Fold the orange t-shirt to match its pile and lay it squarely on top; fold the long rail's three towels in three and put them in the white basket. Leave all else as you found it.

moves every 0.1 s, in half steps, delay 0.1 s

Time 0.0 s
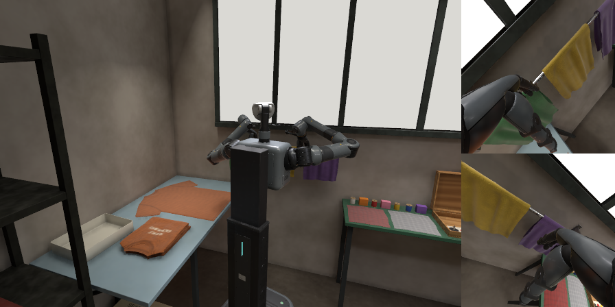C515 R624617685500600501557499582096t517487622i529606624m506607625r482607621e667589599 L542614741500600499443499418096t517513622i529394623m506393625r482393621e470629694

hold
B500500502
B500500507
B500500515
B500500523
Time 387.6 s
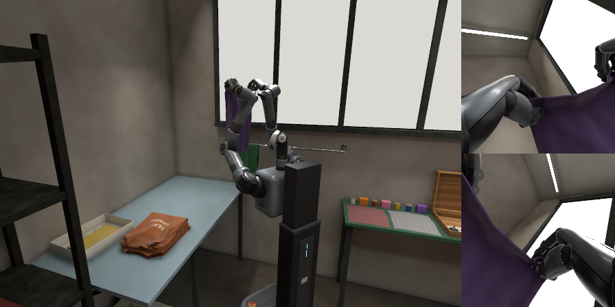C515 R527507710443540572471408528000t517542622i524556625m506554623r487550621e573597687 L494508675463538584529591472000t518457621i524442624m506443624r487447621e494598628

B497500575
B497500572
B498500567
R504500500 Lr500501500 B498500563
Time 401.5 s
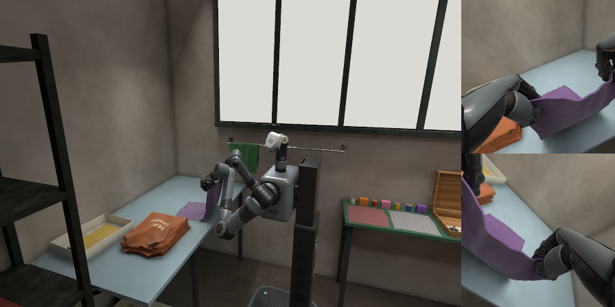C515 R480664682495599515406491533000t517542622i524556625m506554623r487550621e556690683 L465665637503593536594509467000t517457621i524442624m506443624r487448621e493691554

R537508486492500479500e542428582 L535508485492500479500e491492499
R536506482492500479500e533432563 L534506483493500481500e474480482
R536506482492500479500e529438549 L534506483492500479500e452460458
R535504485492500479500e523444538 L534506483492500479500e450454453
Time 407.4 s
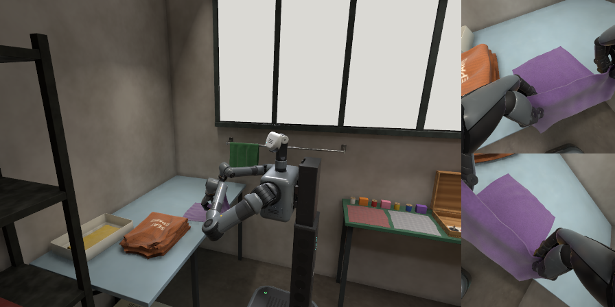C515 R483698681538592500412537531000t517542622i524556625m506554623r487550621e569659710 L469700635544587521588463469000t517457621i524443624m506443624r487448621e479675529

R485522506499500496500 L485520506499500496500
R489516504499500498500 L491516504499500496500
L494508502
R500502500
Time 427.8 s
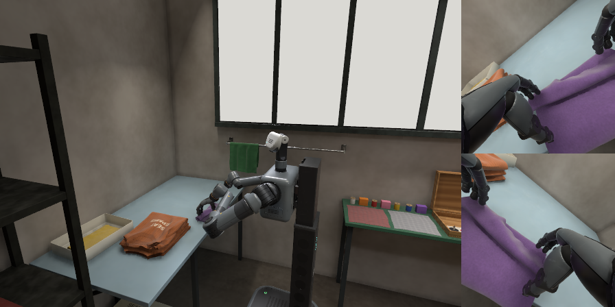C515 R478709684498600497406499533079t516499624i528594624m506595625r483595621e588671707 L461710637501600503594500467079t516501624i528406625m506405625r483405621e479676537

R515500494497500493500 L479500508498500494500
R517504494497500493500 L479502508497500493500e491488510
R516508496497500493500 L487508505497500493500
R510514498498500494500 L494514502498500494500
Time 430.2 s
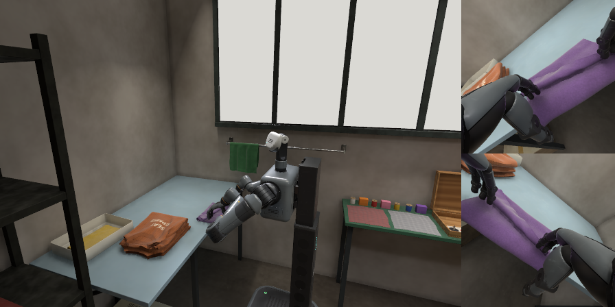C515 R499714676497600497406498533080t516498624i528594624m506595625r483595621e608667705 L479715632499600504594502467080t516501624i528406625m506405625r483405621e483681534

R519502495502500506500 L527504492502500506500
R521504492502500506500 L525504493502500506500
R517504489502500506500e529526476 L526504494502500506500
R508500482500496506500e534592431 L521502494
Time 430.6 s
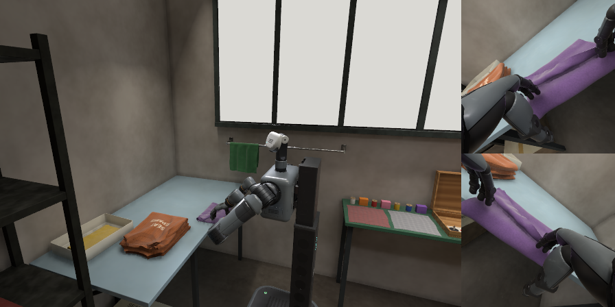C515 R504715675492600499406493533080t516498624i528594624m506595625r483595621e614666704 L484716631495600506594507467080t516501624i528406625m506405625r483405621e484683533

R508498486501498504500e535640379 L518502495501500504500
R515502501503502501500e529636347 L515502494501500504500
R517504504503502501500e514602353 L513502495
R511504502e502564388 L509502496499500503500
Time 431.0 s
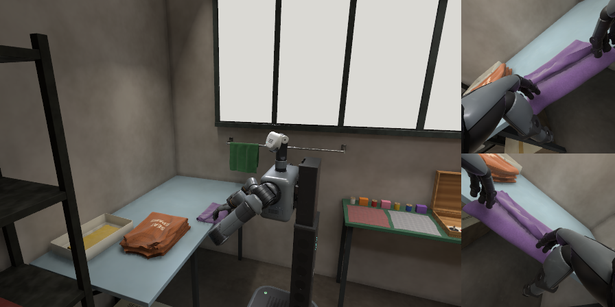C515 R506715673489599499406490533080t516498624i528594624m506595625r483595621e621691680 L488716630492599507594510467080t516501624i528406625m506405625r483405621e485684533

Re497530441
hold
R500502500
hold
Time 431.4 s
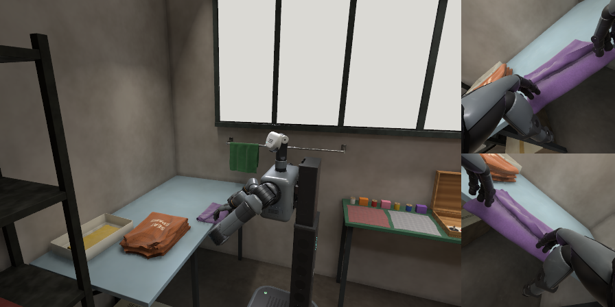C515 R507716673489599500406490533080t516498624i528594624m506595625r483595621e621699665 L489717629491599506594511467080t516501624i528406625m506405625r483405621e486685534

R498494501e489516476 L500496500
R496486501499502498500e460544417 L498488501500502496500
R496478500498502494500e436552394 L494478502500506494500
R491474499498500490500e432534447 L489468504497506493500
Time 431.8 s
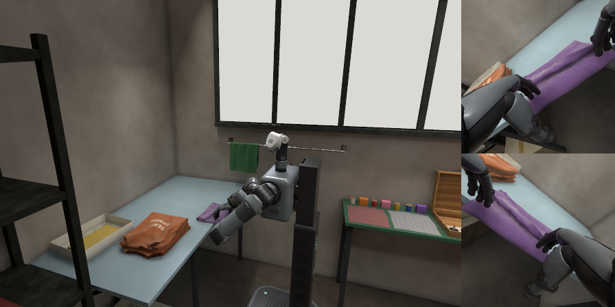C515 R507713674491600499406492534080t516498624i528594624m506595625r483595621e613706651 L488714630494600506593508465080t516501624i528406625m506405625r483405621e485684533

R487472505498498488500 L481466512496508489500
R481474512496500489500 L471470520495510487500e482478509
R475480514496502489500 L464476524494510490500e480476510
R472488511498500490500 L457484523495512491500e483478513
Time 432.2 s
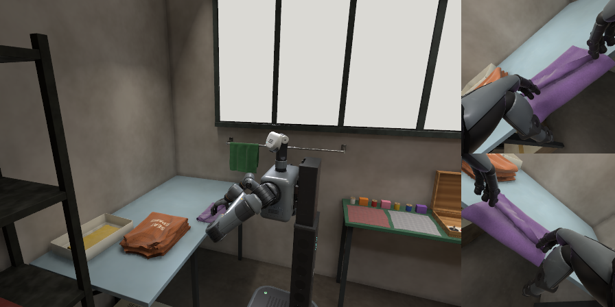C515 R504708675498600497406499534080t516498624i528594624m506595625r483595621e603709653 L484708633502600503592500460080t516501624i528405625m506405625r483405621e482681535

R472494511497500493500 L455490523496512491500e485482512
R473496513498500494500 L454492524497510493500e486482514
R473498513499500496500 L454494526496508495500
R475498512499500496500 L456496525496508495500
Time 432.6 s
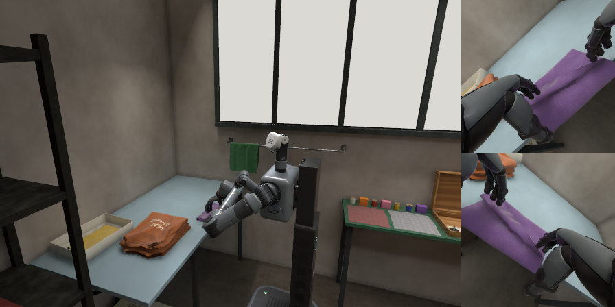C515 R498707678504600495406505533080t516498624i528594624m506595625r483595621e592709658 L474706638508600499588492452080t516501624i528405625m506405625r483405621e479676538

R474498510498500494500 L456496525496510495500
R474500510499500492500 L456498525495512493500
R476504509498500494500 L458502525495512493500
R481514507498500494500 L466512522496512495500
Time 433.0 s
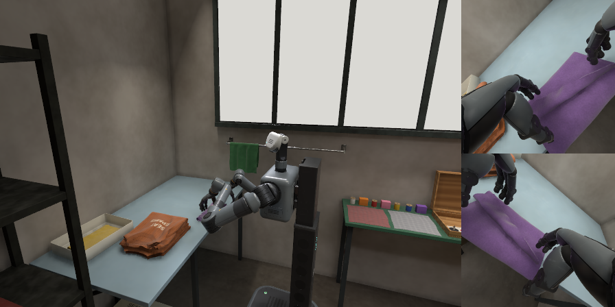C515 R492707680509599494406511533080t516498624i528594624m506595625r483595621e583708662 L464706644513599494583486446080t516501624i528405625m506405625r483405621e476673543

R487520505 L474518516497510497500
R494522502499500498500 L486522508497506499500
R498518501499500498500 L495518504498504501500
L498510501
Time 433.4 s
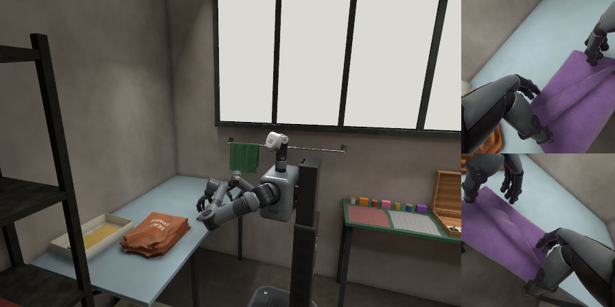C515 R490711681512599492407514533080t516498624i528594624m506595625r483595621e581708662 L460710646514598490579482441080t516501624i528405625m506405625r483405621e476671546

hold
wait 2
L502502499
L504506499
L504508499
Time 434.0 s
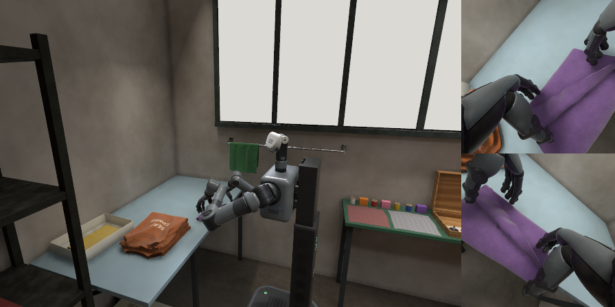C515 R490712681512599492407514533080t516498624i528594624m506595625r483595621e581708662 L460711647514598490578482440080t516501624i528405625m506405625r483405621e476672546

L504510499
L504508499
L502504499
L500502500
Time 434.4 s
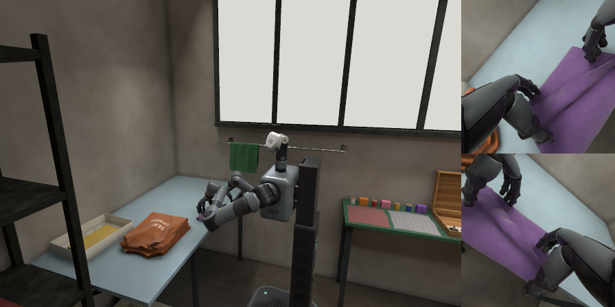C515 R490712681512599492407514533080t516498624i528594624m506595625r483595621e581708662 L460713646514598490578483440080t516501624i528405625m506405625r483405621e476673546

L500504500
hold
L500504500
hold
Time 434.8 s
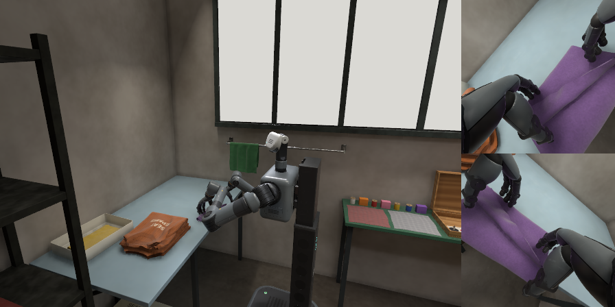C515 R490712681512599492407514533080t516498624i528594624m506595625r483595621e581708662 L460713646514598490578483440080t516501624i528405625m506405625r483405621e477673546

L502502499
L500502500
L500504500
L500504500
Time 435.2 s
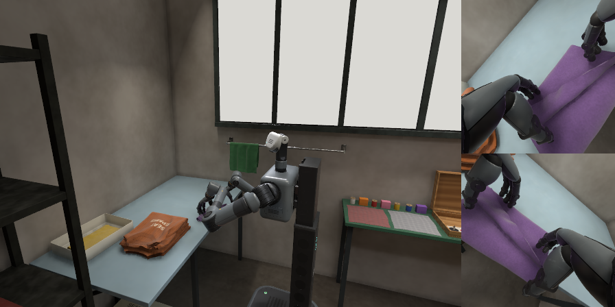C515 R490712681512599492407514533080t516498624i528594624m506595625r483595621e581708662 L460714646514598490578483440080t516501624i528405625m506405625r483405621e477673546

hold
L500502500
L500504500
L500504500
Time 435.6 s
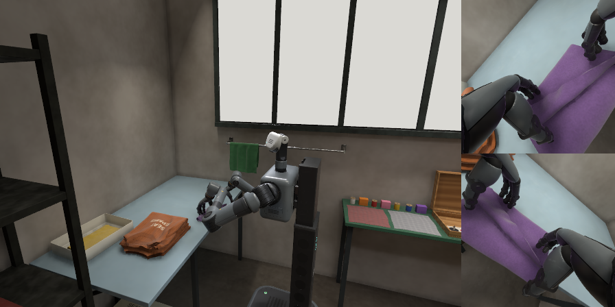C515 R490712681512599492407514533080t516498624i528594624m506595625r483595621e581708662 L460715646514598490578483440080t516501624i528405625m506405625r483405621e477673546

L500502500
L500504500
hold
L500504500
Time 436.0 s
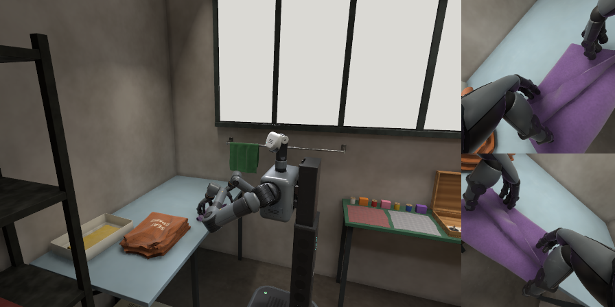C515 R490712681512599492407514533080t516498624i528594624m506595625r483595621e581708662 L460716646514598490578483440080t516501624i528405625m506405625r483405621e477674546

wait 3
L499500498
hold
L500500500
hold
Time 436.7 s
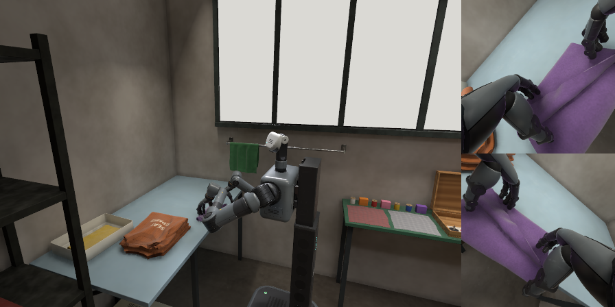C515 R490712681512599492407514533080t516498624i528594624m506595625r483595621e581708662 L460716646514598490578483440080t516501624i528405625m506405625r483405621e477674545

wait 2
L502498499
R500502500 L502496499i500499500
R502504499 L501494497
hold
L504496499
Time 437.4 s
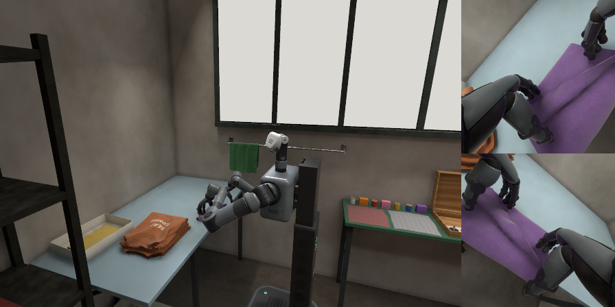C515 R490712681512599492407514533080t516498624i528594624m506595625r483595621e582708662 L461715646514598490578483440080t516501624i528405625m506405625r483405621e477674545

R502500499 L507498497i500501500
R504502499 L510500494500498500500
R503502497 L514500492500496500500
R505500496 L516500492500496500500
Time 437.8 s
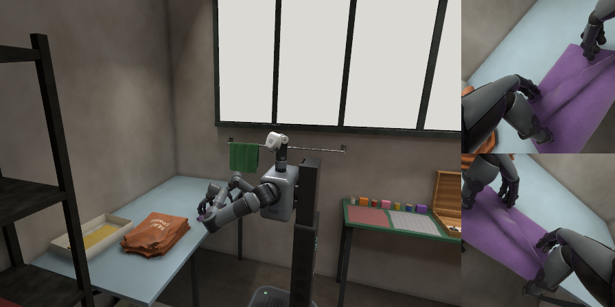C515 R490713681512599492407514533080t516498624i528594624m506595625r483595621e582708662 L462715645514598490579483441080t516501624i528405625m506405625r483405621e477674545

R506500498 L518500491500496500500
R506502498 L517500489500496500500
R506502498 L518500491500496500500
R506502498 L518500491499496498500
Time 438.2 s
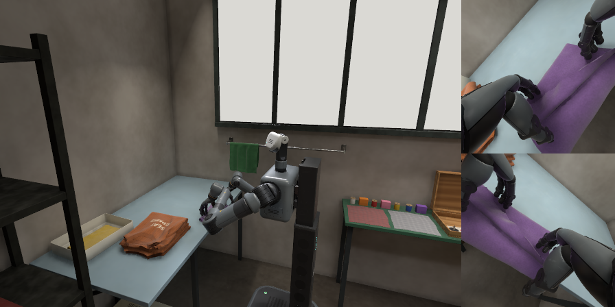C515 R492713680512599492407514533080t516498624i528594624m506595625r483595621e583708661 L466715643514599491581483443080t516501624i528405625m506405625r483405621e478675543

R506502498 L520500490499496498500
R505502496 L517500489498496501500
R505500496 L517500489500496500500
R504500499 L516500492500496500500
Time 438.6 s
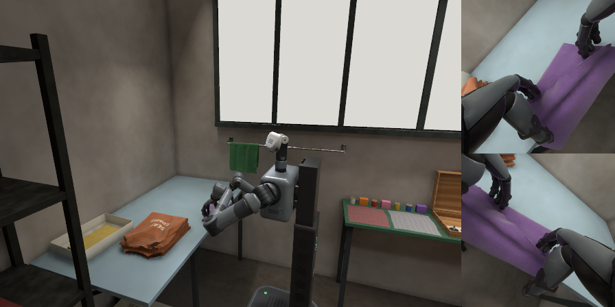C515 R493713680512599492407514533080t516498624i528594624m506595625r483595621e585708661 L470715641515598491582482446080t516501624i528405625m506405625r483405621e479677542

R504502499 L514500492500496500500
R504502499 L513502495
L509502495500498500500
hold
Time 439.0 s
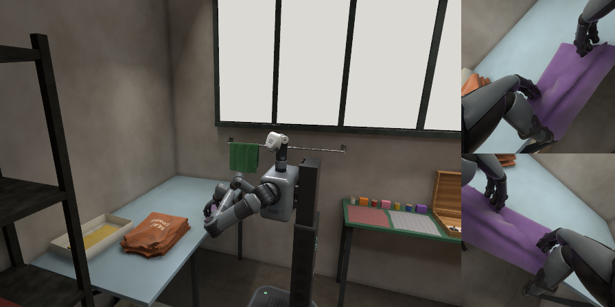C515 R494714679512599492407514533080t516498624i528594624m506595625r483595621e586708660 L473715639515598491584483448080t516501624i528405625m506405625r483405621e480678541

hold
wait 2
R502500499
L501498502
hold
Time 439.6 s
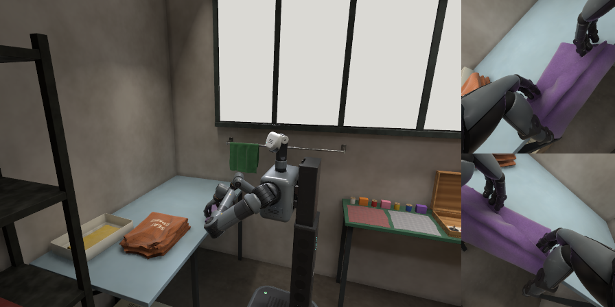C515 R494714679512599492407514533080t516498624i528594624m506595625r483595621e586709660 L473715639515598491584483449080t516501624i528405625m506405625r483405621e480678540

hold
hold
L500502500
L500504500498500501500
L500504500
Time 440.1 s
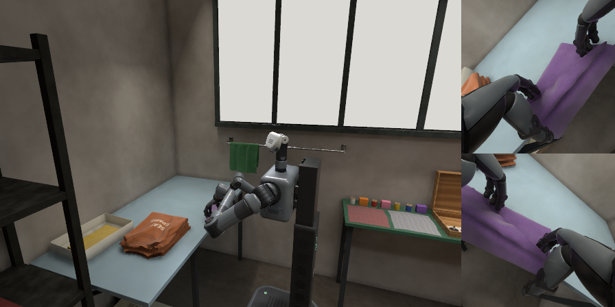C515 R494714679512599492407514533080t516498624i528594624m506595625r483595621e586709660 L473715639515598491584483449080t516501624i528405625m506405625r483405621e480678541

L500502500
L496502501
L493502503500502500500
L490500506
